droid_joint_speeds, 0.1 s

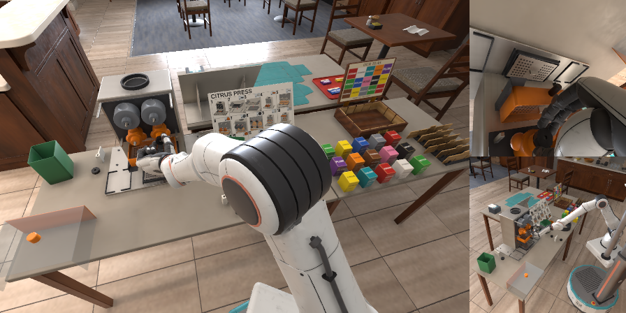R joints -60 33 105 2 -24 -125, 500 665 227, 82 58 0, -37 52 -77, 29, tips 21 39 177, 34 90 178, 9 90 178, -14 57 93, -31 55 85. Torso joints 501. Base. Camera 15 186 827, 63 23 -74, 34 -94 0

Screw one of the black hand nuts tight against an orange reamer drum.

[0.00, 0.00, 0.00, 0.00, 0.00, 0.00, 0.92, 0.010, 0.087, -0.035, -0.010, -0.042, -0.016, -0.005, -0.041, -0.021, 0.000, 0.000, -0.012, 0.000, 0.000, 0.000, 0.000, 0.000, 0.000, 0.00]
